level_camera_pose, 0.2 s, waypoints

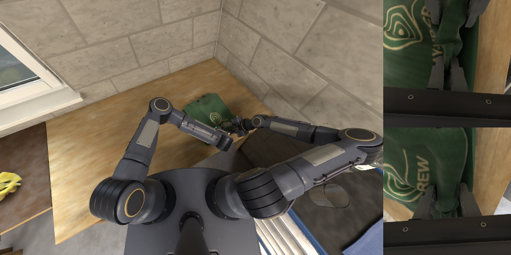R 219 762 408, -53 81 24, 43 50 -75, 34. L 157 763 376, 6 81 58, 43 50 -75, 8. Base. Head -2 61. Camera 1585, 0 87 48, 100 0 0
R555690352447581524543550425034 L539691344506581558543550425008 B500500500 E500500

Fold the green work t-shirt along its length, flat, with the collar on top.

R555691352447581524543550425024 L540691344506581558543550425004
